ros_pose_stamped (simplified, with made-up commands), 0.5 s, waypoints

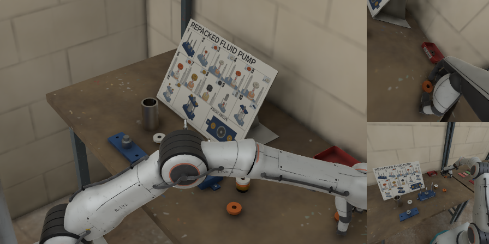R 744 -226 0, 2 2 -100, 77 63 2, 29, tips 23 32 155, 23 101 157, 9 62 106, -14 57 94, -30 55 84. Base. Camera -153 -884 1104, 41 68 -60, 86 -52 0
pose: {position: {x: 0.7442, y: -0.2258, z: 0.0000}, orientation: {x: 0.429, y: 0.903, z: 0.011, w: 0.005}}
gripper: {position: 0.0286}
thumb: {thumb_x: 0.0229, thumb_y: 0.0317, thumb_z: 0.1551}
index: {index_x: 0.0233, index_y: 0.1013, index_z: 0.1566}
middle: {middle_x: 0.0088, middle_y: 0.0619, middle_z: 0.1056}
ring: {ring_x: -0.0140, ring_y: 0.0571, ring_z: 0.0936}
little: {little_x: -0.0299, little_y: 0.0550, little_z: 0.0844}
base: {forward: 0.0000, left: 0.0000, turn_left: 0.000}

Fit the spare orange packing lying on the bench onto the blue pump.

pose: {position: {x: 0.7445, y: -0.2258, z: -0.0020}, orientation: {x: 0.429, y: 0.903, z: 0.011, w: 0.005}}
gripper: {position: 0.0260}
thumb: {thumb_x: 0.0238, thumb_y: 0.0357, thumb_z: 0.1546}
index: {index_x: 0.0233, index_y: 0.0989, index_z: 0.1565}
middle: {middle_x: 0.0087, middle_y: 0.0623, middle_z: 0.1059}
ring: {ring_x: -0.0140, ring_y: 0.0575, ring_z: 0.0926}
little: {little_x: -0.0300, little_y: 0.0553, little_z: 0.0837}
base: {forward: -0.0002, left: 0.0002, turn_left: 0.000}
